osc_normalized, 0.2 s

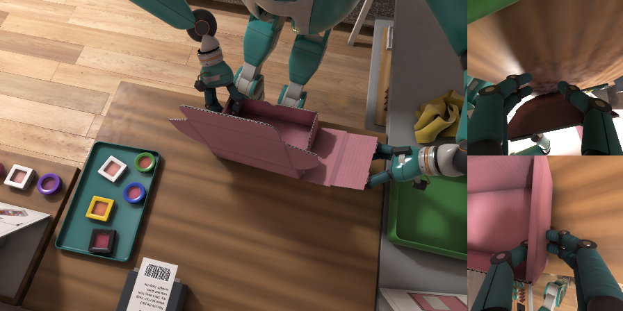R 431 14 29, 39 49 -78, 19 -87 -45, 4, tips 0 -13 145, 12 8 143, -12 8 144. L 431 363 58, 14 -68 -72, 97 -5 23, 40, tips 0 29 145, 12 -28 147, -12 -28 146. Base. Camera 822 241 817, -34 -19 -92, -46 89 -1

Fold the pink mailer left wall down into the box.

[-0.007, 0.011, -0.003, -0.138, -0.016, -0.002, 1.00, 0.000, 0.000, 0.000, 0.000, 0.000, 0.000, 0.000, 0.000, 0.000, 0.003, -0.023, 0.032, -0.011, -0.014, -0.013, 0.36, 0.000, 0.000, 0.000, 0.000, 0.000, 0.000, 0.000, 0.000, 0.000, 0.000, 0.000, 0.000]
